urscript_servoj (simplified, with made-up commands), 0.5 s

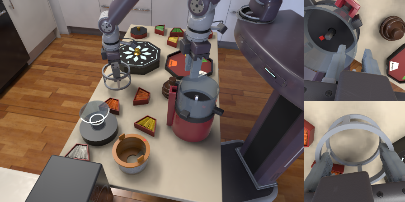R joints 11 71 7 59 0 43 -11, 572 -287 92, -1 1 -100, 0 -100 -1, 86. L joints -44 30 12 111 -3 28 50, 326 -65 230, 1 2 -100, 6 -100 -2, 32. Torso joints 780. Base. Camera 571 462 678, -14 -67 -72, -98 21 0
right: servoj([0.1887, 1.2392, 0.1267, 1.0314, 0.0057, 0.7528, -0.1936])
right: rq_move(22)
left: servoj([-0.7759, 0.5195, 0.2056, 1.9304, -0.0438, 0.4963, 0.8705])
left: rq_move(169)
set_torso([0.780])
set_base([0.000, 0.000, 0.0000])

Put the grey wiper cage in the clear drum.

right: servoj([0.1430, 0.8898, 0.1664, 1.3034, 0.0014, 0.7904, -0.0704])
right: rq_move(14)
left: servoj([-0.5295, 0.5420, 0.1704, 1.8523, -0.0470, 0.5820, 0.4489])
left: rq_move(99)
set_base([0.000, 0.000, 0.0001])
